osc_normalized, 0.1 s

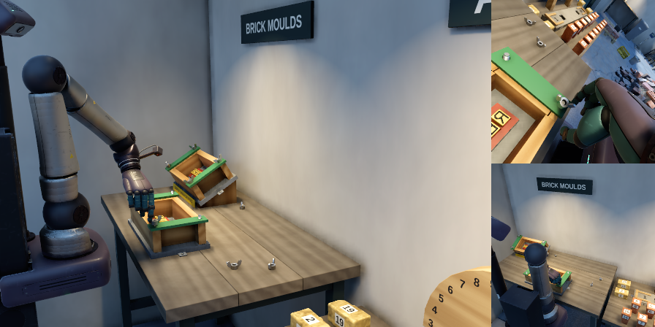R 282 59 124, 0 0 -100, 9 -100 0, 26, tips 15 20 124, 15 78 126, 7 44 74, -10 40 66, -21 39 59. Base. Camera -68 -1269 575, 45 87 -22, 89 -46 -2

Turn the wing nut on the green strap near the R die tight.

[0.040, 0.030, -0.001, -0.002, -0.001, 0.018, 0.49, 0.000, 0.000, 0.000, -0.003, -0.013, 0.004, 0.000, 0.000, 0.000, 0.000, 0.000, 0.000, 0.000, 0.000, 0.000, 0.000, 0.000, 0.000]
